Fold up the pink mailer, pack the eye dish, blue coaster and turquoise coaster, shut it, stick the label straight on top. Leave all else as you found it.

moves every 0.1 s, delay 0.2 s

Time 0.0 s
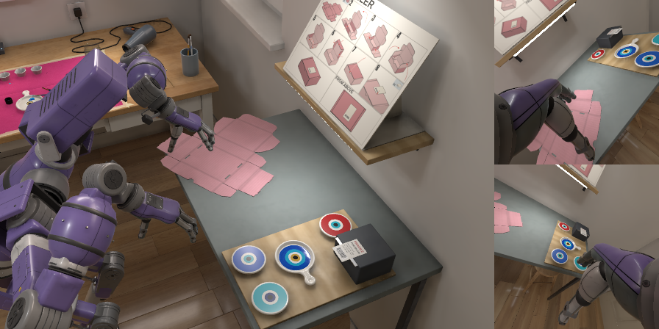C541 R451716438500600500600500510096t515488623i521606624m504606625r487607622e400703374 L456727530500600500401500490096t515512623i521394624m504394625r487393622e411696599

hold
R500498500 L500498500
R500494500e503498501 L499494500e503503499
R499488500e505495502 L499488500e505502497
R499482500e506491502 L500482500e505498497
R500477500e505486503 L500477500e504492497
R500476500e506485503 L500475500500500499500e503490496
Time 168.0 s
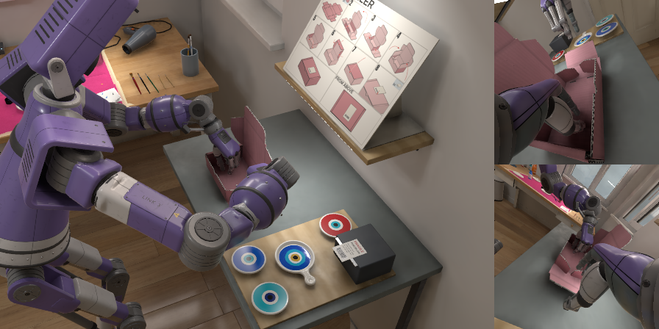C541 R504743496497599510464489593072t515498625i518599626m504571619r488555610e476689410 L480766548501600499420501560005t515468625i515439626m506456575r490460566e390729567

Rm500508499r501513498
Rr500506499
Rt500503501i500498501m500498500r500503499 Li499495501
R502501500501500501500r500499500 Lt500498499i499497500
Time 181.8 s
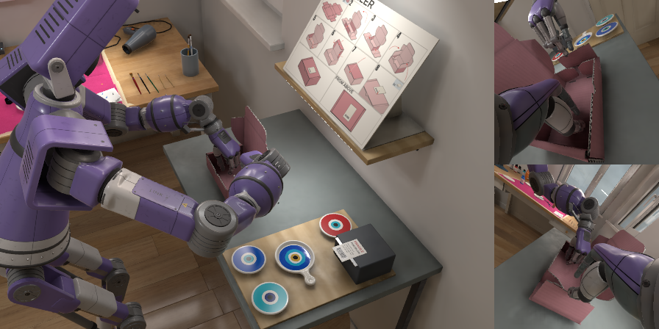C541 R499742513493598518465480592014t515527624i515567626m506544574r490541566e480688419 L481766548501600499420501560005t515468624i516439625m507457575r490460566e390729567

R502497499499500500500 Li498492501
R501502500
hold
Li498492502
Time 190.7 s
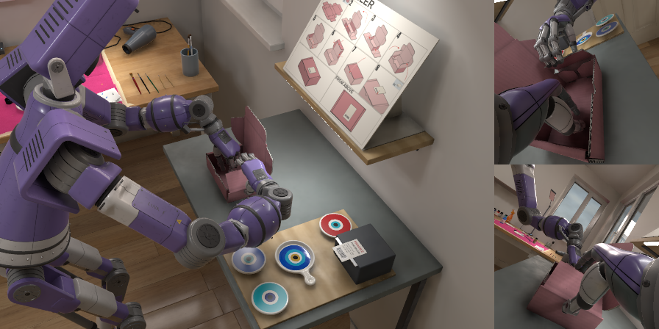C541 R494750522471574560473433569071t515503624i521589625m504589625r487589622e471711427 L481766548501600500420501560005t515468624i515439626m507457575r490460566e391729567

R501503501t500508501m500498500
Rt500508500i500496500m500497500r500497500 Li499494501
R501502500t500507500i500497500r500499500 Lt499502501
R501503500
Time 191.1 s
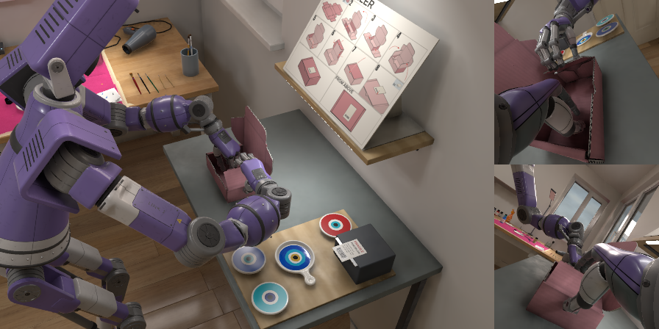C541 R494751523471574560473433569065t515506625i521585625m504587625r487585622e471712427 L481766548501600499420501560005t515468624i515440625m507457575r490460566e390729567

Rt500507500i500496500m500497500 Li499494501
R501502500
R501502500r500499500
R501503500
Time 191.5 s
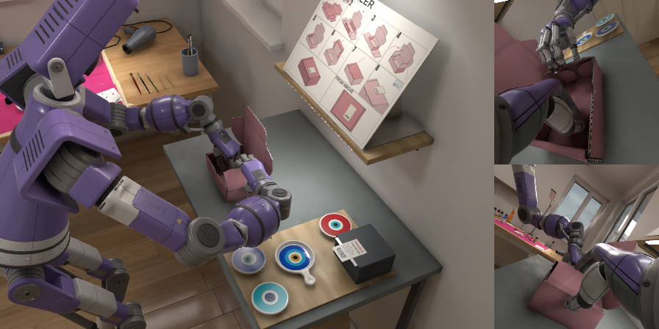C541 R494751523471574560473433569062t515508624i521585625m504585625r487585622e471712427 L481766548501600499420501560005t515467624i515439625m507456575r490460566e390729567

Rt501507500
R501503500
Rr500499500
R501503500
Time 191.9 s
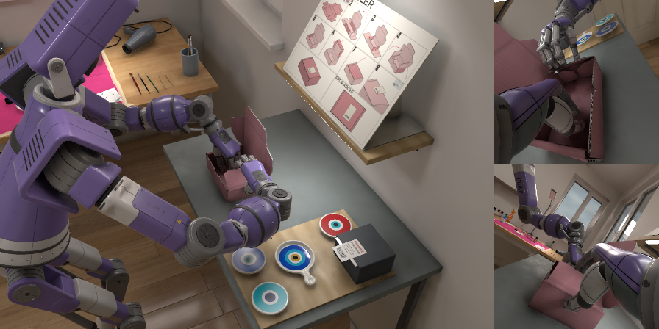C541 R494752522471575560473433570062t515508624i521584625m504585625r487585622e471712427 L481766548500600500420501560005t515467624i515439625m507456575r490460566e391729567

hold
hold
hold
R500504502497500499500i500496500
R500505503494501498500
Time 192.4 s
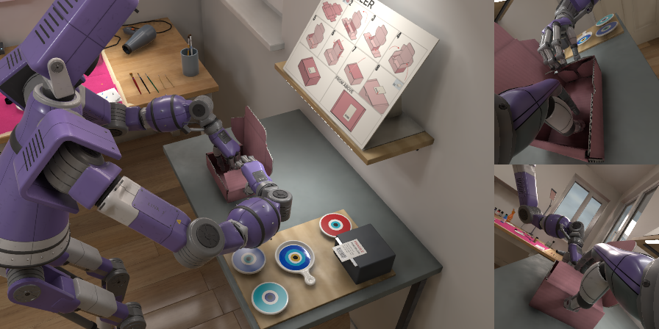C541 R494752522471575560473434570061t515509624i521584625m504585625r487585622e471712427 L481766548500600500420501560005t515467624i515439625m507456575r490460566e391729567

R500505503492500497500
R500506503491500497500t501505500
R500506504490500496500 Lt499504501
R499506504489500496500r500499500
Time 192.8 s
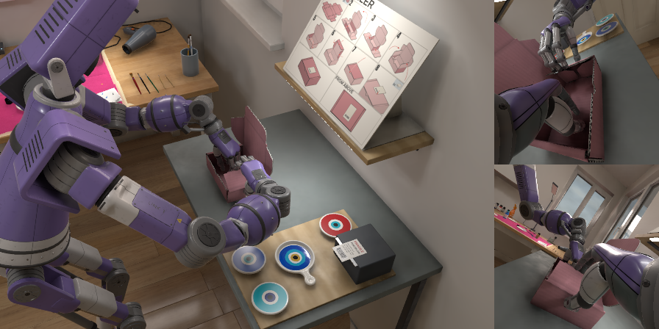C541 R494753522474581553471441575061t515509624i521584625m504585625r487584622e473709426 L481766548500600500420501560005t515467624i515438625m507456575r490460566e391729567

R499506504487500495500
R499506504487500495500t500506500i500495500m500497500r500499500
R500506504488500496500t501509500i500493500m500495500r500499500
R500506503489500496500t501511499i500493499r500498500e508486506
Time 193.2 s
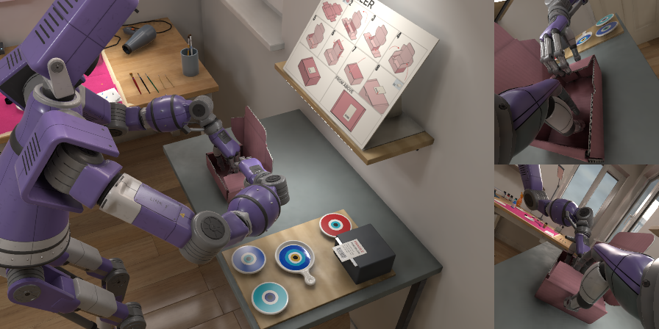C541 R494755523479590539467457584059t515510624i521583626m504584625r487584622e476705427 L481766548500600500420501560005t515467624i515439625m507456575r490460566e391729567

R500506503490500496500t501512499i500493499m500495499
R500506502490500496500t501514499i500492499m500495499r500498500
R500507501492500497500t501515499i500491499m500494499
R501508500494500498500r500498500
